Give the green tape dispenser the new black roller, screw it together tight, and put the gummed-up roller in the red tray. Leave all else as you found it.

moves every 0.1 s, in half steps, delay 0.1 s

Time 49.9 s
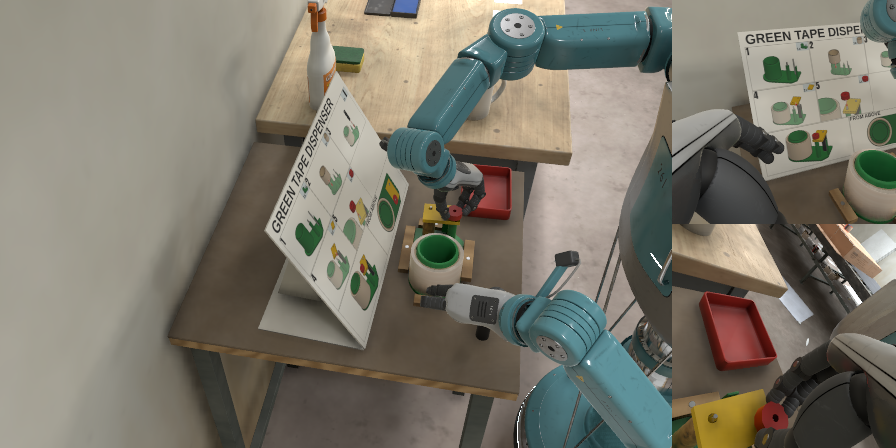C547 R546723467500600500589500545020t516528624i524564626m507563625e568661505 L543705402511578561598500482096t515512623i521394624m504394625e611712339

Rt501519494m499492497
R500498500500502500500t500509498i499495499m500496499
R500498500500504500500t500499500i500501500m501500500
R500498500500504500500m500501500
R500498500500506500500t500499500i500501500m500501500e501490502
R500498500500518500500t500498500i500502500m500502500
R500498500499534502500t500497500i500503500m500503500
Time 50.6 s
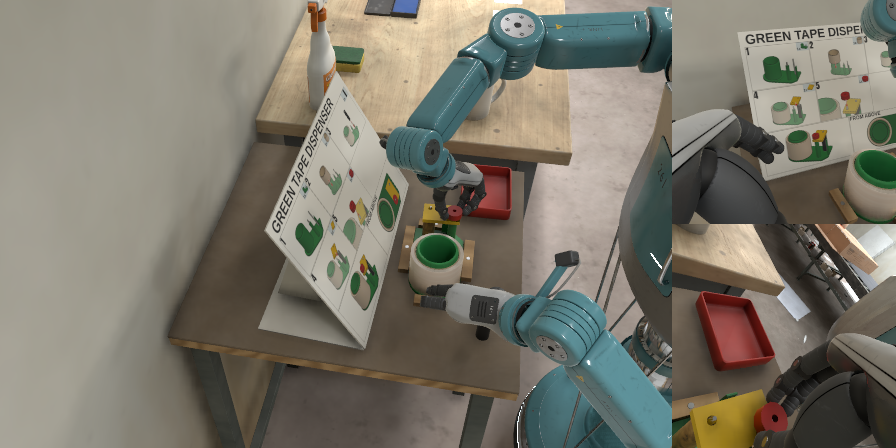C547 R546722467500600500591500541025t515526625i524566626m507566626e568660505 L542705402511578561598500482096t515512623i521394624m504394625e611712339

R500498500499566502500t500494499i499509499m500507499
R500500500500596500500t500496500i499507500e504508562
R499502502498610499500i500504500m500504500
R500500500498612499500e517498595
R500498500498614499500
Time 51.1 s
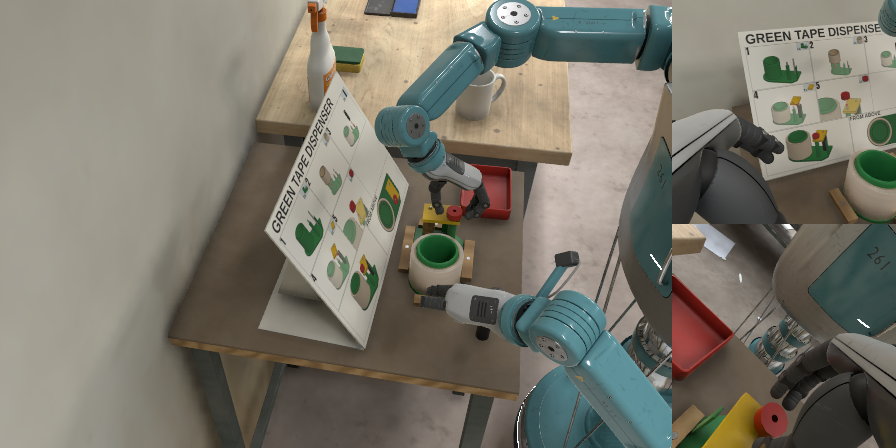C547 R545722467499600500595501468038t515520624i524574626m507573625e570661522 L542705402511578561598500482096t515512623i521394624m504394625e611712339

R500498500500614500500i500499500e534488602
R500500500498614499500
R500500500498612499500e546468589
R500498500498604501500
R500500500499596502500
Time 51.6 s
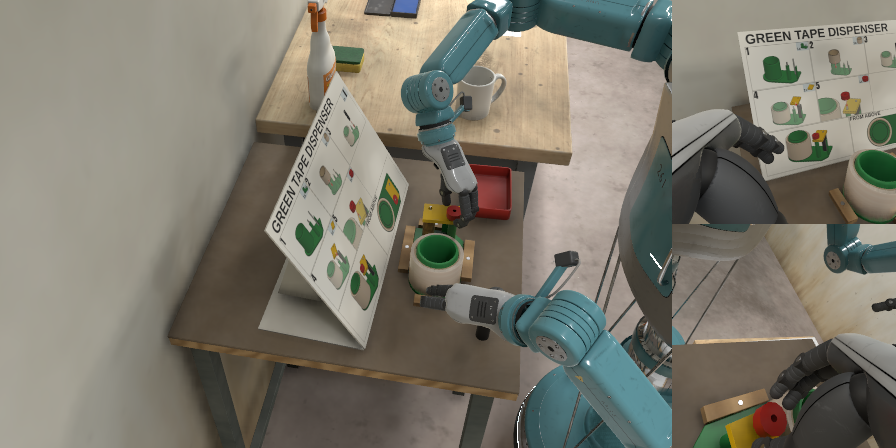C547 R545722467500600501522501402037t515520624i524573626m507573625e580655545 L542705402511578561598500482096t515512623i521394624m504394625e611712339

R502500499498580501500e525440522
R502498499496560501500e515432498 Le501500498
R502498499498544499500
R500500500500538500500e502430465
R500500500500538500500e503430461
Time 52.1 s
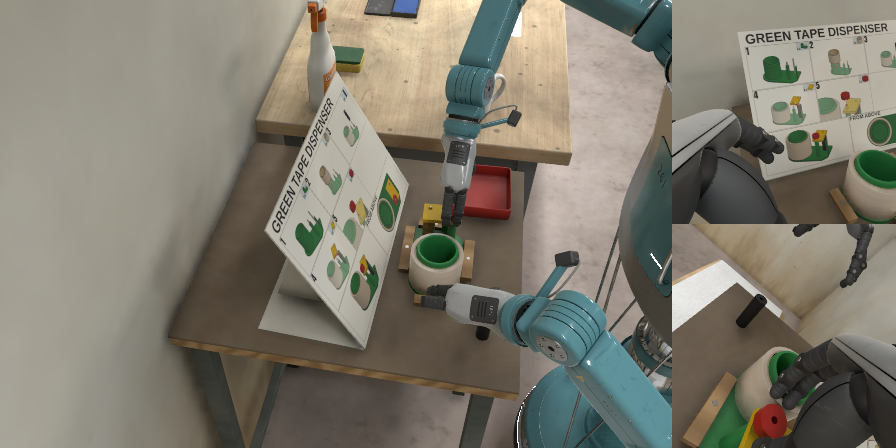C547 R546722467500600500463500407037t515520624i524573626m507573625e583638544 L542705402511578561598500482096t515512623i521394624m504394625e611712339

R502500501501538498500e504454474
R504502499501546498500e500516513
R500502500500562500500e497564539
R496498501499572502500e491578531
R496496501499584502500
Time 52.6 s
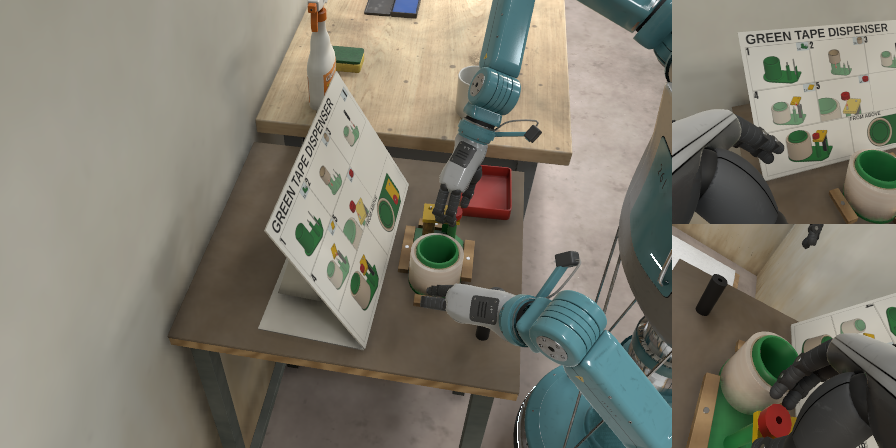C547 R546722467501600501426501432037t515520624i524573626m507573625e583642546 L542705403511578561598500482096t515512623i521394624m504394625e611712339

R496498499499600502500
R499498498499610502500e457516428
R500500500500612500500e456508411
R500502500500614500500
R500504500502614501500e466504398
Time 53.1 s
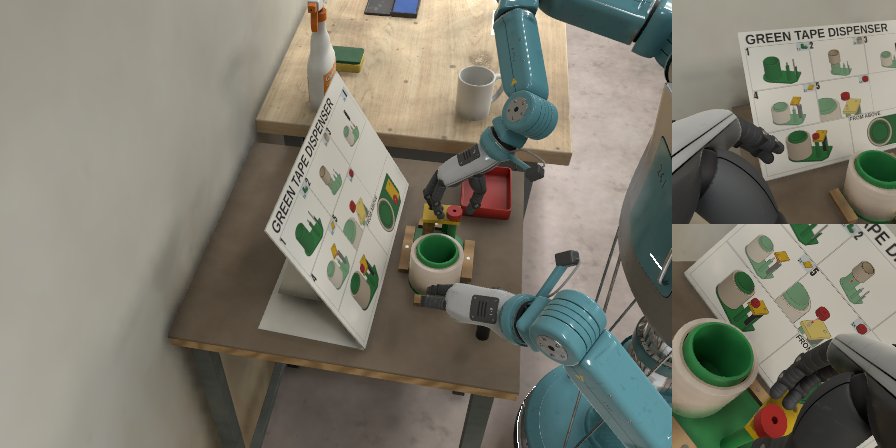C547 R545722467500600499402500519037t515520624i524573626m507573625e573648529 L543705402511578561598500482096t515512623i521394624m504394625e611711339

R502504499502598499500
R502502499502568499500
R502504501502536499500
R500502500500514500500
hold
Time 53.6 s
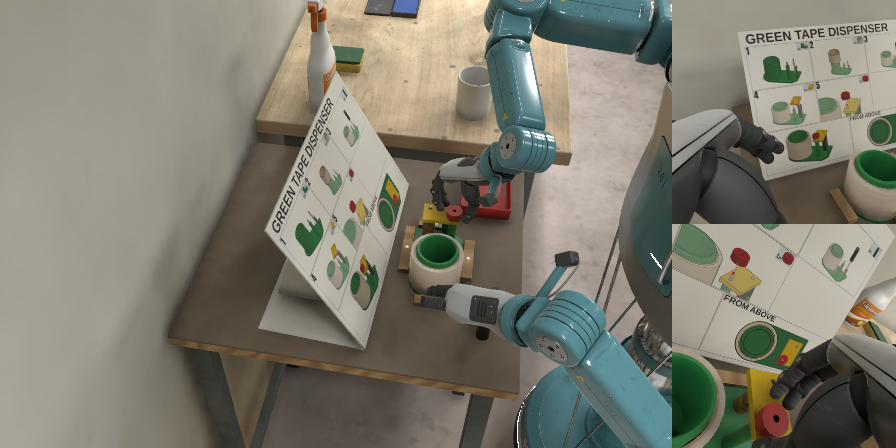C547 R546722467500600500433500574037t515520624i524573626m507573625e570651516 L542705402511578561598500482096t515512623i521394624m504394625e611711339

hold
hold
Rt500505500i500493500m500495500
hold
Rt500505500i500493500m500495500
Rt500505500i500493500m500495500
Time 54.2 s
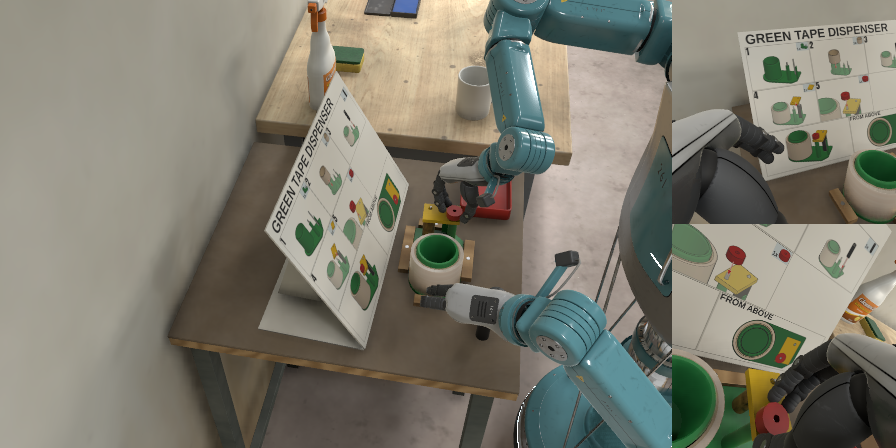C547 R546722467500600500433500574027t515525624i524566626m507568625e570650516 L542705402511578561598500482096t515512623i521394624m504394625e611711339

Rt500504500i500495500m500495500
Rt499500500i500499499m500495500
Rt500507498i499494498m499497499
Rt501515496i498491497m499495497
Rt501516496
hold
R499500502500490500500t501515496i499491498m500494498e502490501
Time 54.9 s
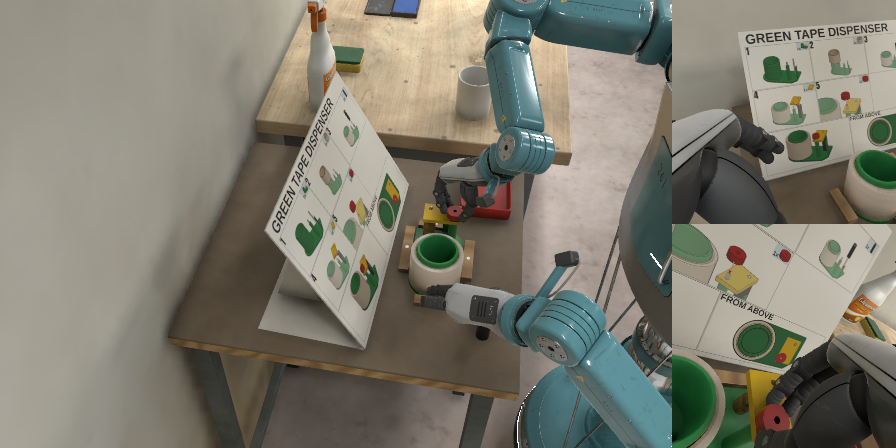C547 R545723467500600500433500574022t515527624i524563626m506565625e570650516 L542705402511578561598500482096t515512623i521394624m504394625e611711339

R501500502500476500500t501515496
R501500502500448500500t501516496
R499500502500416500500i498490497m500493498
R499500502500394500500t501517495m500493497e528482586
R501500502500386500500t501519494i498490497m500492497
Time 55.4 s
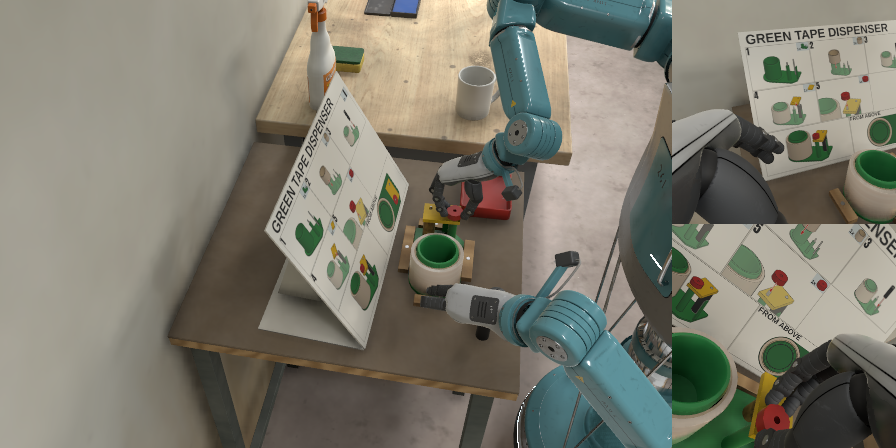C547 R545723467500600500404500526021t516527624i524562626m506564625e573647528 L543705402511578561598500482096t515512623i521394624m504394625e611712339

R501500502500386500500t501520494i498489497e544486595
R501500502500386500500i498489496
R499500502500396500500
R499502502500414500500e526480533 Le498500499
R499502502498428499500e515462505
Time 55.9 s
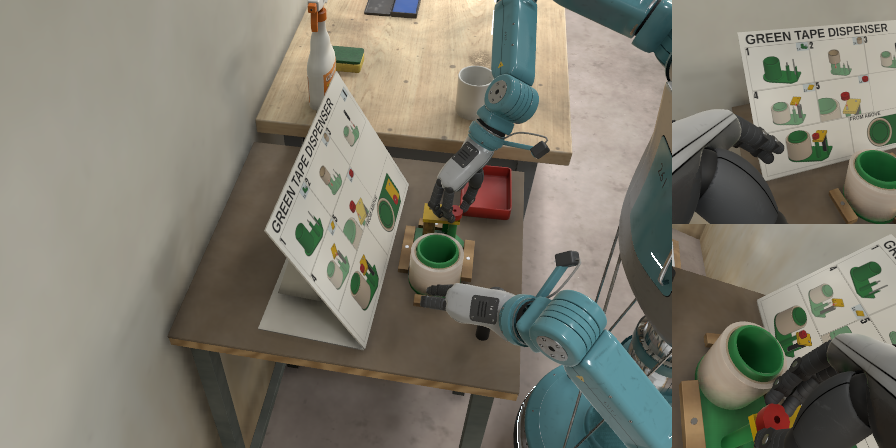C547 R546723467500600501422501437020t516528624i525562626m507564625e583643546 L542705402511578561598500482096t515512623i521394624m504394625e611711339

R501502502499436498500
R499500502500444500500e501466482
R496500501499452502500e499510504
R496500501500454500500e498558529
R498500501500454500500
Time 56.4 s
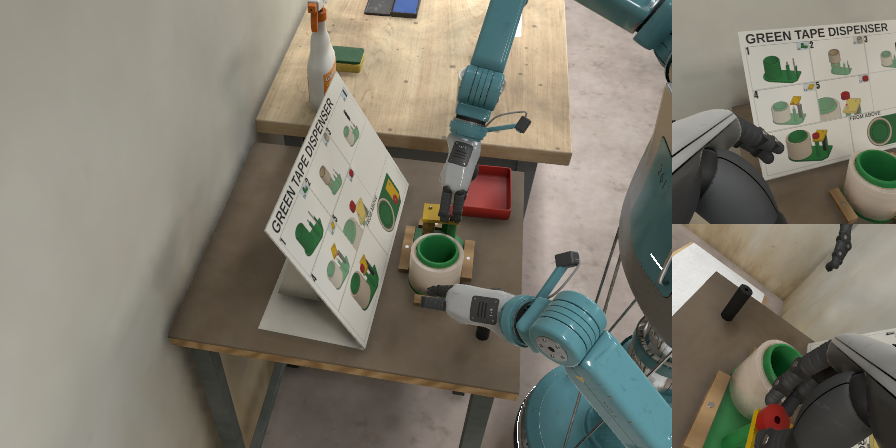C547 R546722467500600501462500407020t516528624i525562626m507565625e583642546 L543705402511578561598500482096t515512623i521394624m504394625e611711339

R498502501500452500500
R498502501501438498500
R498500501501420498500
R498502499500404500500e467550457
R500502500500394500500
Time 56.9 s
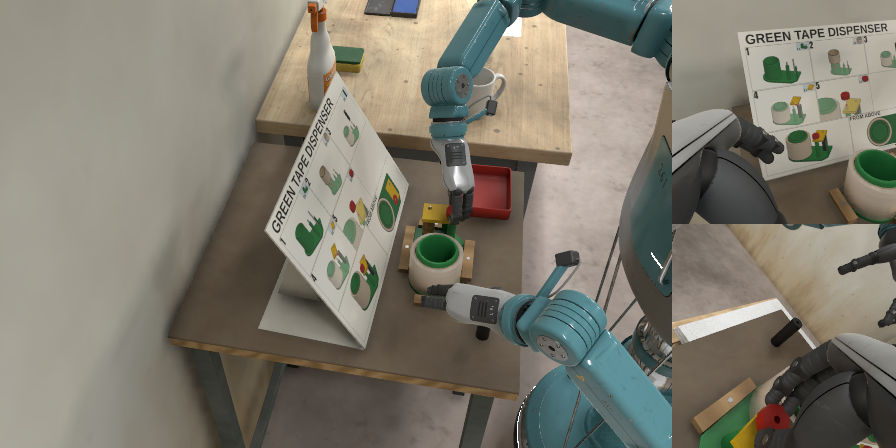C547 R546722467500600501525501403020t516528624i525562626m507565625e579657544 L543705403511578561598500482096t515512623i521394624m504394625e611711339

R498500499501388498500e457528414
R498500499501386498500
R498500499500386500500e464508393
R501500498502386501500
R501500498502386501500
